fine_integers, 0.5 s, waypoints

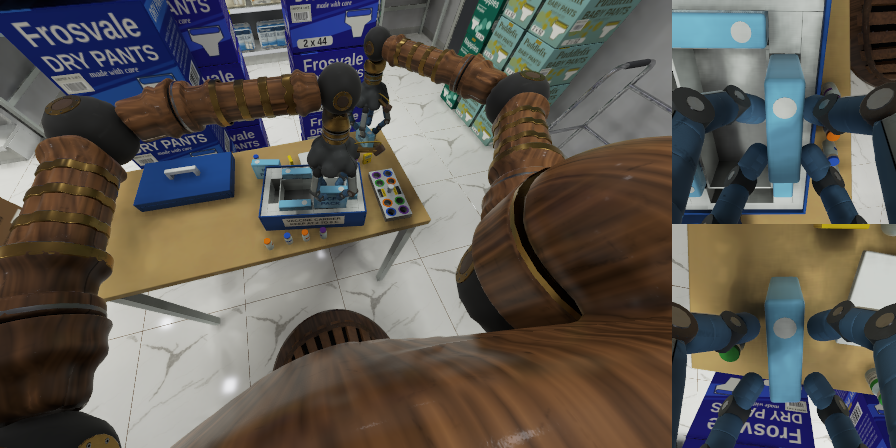R 795 -425 83, 0 0 -100, 64 76 0, 59, tips 0 -40 178, 39 0 179, 0 39 179, -40 0 179. L 492 -164 159, 1 7 -100, -88 -47 -4, 43, tips 0 32 178, 31 0 179, 0 -31 179, -32 0 178. Base. Camera 101 -28 672, 47 -18 -87, -36 -93 0
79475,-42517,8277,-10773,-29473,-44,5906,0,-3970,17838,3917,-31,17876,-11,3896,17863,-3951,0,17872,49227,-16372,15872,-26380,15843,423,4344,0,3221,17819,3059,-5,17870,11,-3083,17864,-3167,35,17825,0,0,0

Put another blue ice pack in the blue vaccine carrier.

79388,-42550,7754,-10775,-29495,-58,5926,0,-3975,17833,3933,-31,17872,-12,3880,17859,-3939,0,17807,49305,-15951,13234,-26756,16077,268,2870,0,2632,17589,2055,292,17393,-254,-2254,17539,-2178,-136,17429,3,-1,-2
